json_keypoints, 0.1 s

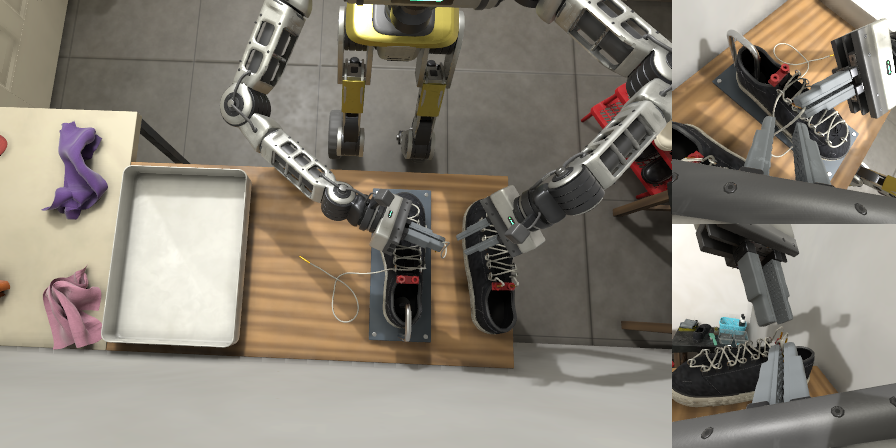R 563 54 1038, 34 94 -4, 84 -29 47, 3. L 563 106 1063, 31 -57 -76, -87 -49 1, 20. Base. Camera 687 -129 1866, -18 -2 -98, -5 100 -1
{"right": {"points": [522.1, -58.8, 1042.8, 553.8, 57.1, 1032.2, 573.1, 50.5, 1043.0]}, "left": {"points": [526.2, 174.0, 1154.4, 545.5, 96.2, 1063.0, 580.5, 115.8, 1062.4]}, "base": [0.0, 0.0, 0.000]}

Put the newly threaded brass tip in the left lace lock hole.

{"right": {"points": [513.7, -64.4, 1034.8, 563.5, 45.2, 1032.6, 580.8, 35.6, 1036.3]}, "left": {"points": [515.8, 166.8, 1144.1, 543.0, 91.6, 1052.5, 580.0, 103.6, 1062.5]}}
